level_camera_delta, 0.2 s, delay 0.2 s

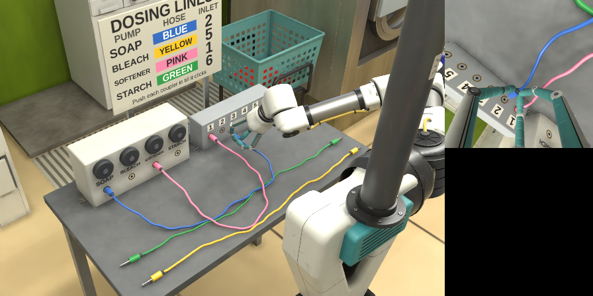R 58 963 1222, -35 82 44, -66 12 -74, 7, tips 0 -14 198, 1 6 196, -7 7 198. Base. Camera 1024, 0 63 78, 100 0 0

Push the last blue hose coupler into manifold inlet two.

R492509506500498500506t500520493i484486492m521485490 B500500500
